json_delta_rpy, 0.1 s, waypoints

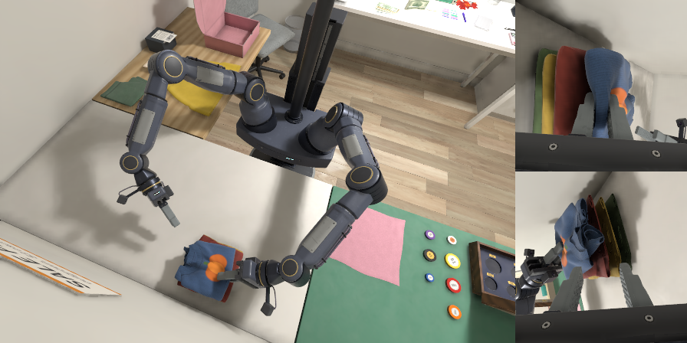R 653 -199 112, 43 76 -49, -14 -48 -86, 43. L 736 19 94, 37 -79 -49, 2 -52 85, 14. Base. Camera 770 96 864, -47 -14 -87, -39 92 6

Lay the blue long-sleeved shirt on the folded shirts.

{"right": {"position": {"x": 7.4, "y": 2.3, "z": -6.0}, "rotation": {"roll": 3.8, "pitch": 3.9, "yaw": -3.6}, "grip": 0.36}, "left": {"position": {"x": -0.2, "y": -0.2, "z": 0.2}, "rotation": {"roll": -0.1, "pitch": 0.2, "yaw": 0.0}, "grip": 0.08}, "base": {"forward": -0.3, "left": 0.0, "turn_left": 0.0}}
